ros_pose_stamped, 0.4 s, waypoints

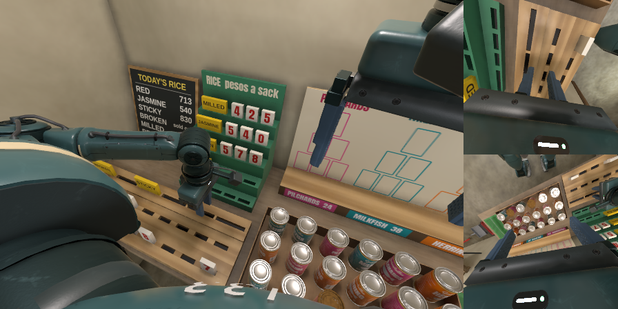R 288 3 471, 0 0 -100, 0 100 0, 110. L 319 288 141, 0 0 -100, -99 -17 0, 28. Base. Head 34 43. Camera 98 47 624, 60 41 -68, 56 -83 0
right_pose: {position: {x: 0.2883, y: 0.0028, z: 0.4707}, orientation: {x: 0.000, y: -1.000, z: 0.000, w: 0.000}}
right_gripper: {position: 0.1100}
left_pose: {position: {x: 0.3192, y: 0.2876, z: 0.1408}, orientation: {x: -0.764, y: 0.645, z: 0.001, w: 0.002}}
left_gripper: {position: 0.0280}
base: {forward: 0.0000, left: 0.0000, turn_left: 0.000}
head: {pan: 0.599, tilt: 0.749}

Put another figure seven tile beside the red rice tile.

left_pose: {position: {x: 0.2365, y: 0.2116, z: 0.0993}, orientation: {x: -0.764, y: 0.645, z: 0.001, w: 0.000}}
base: {forward: -0.0001, left: 0.0001, turn_left: 0.000}
head: {pan: 0.598, tilt: 0.748}
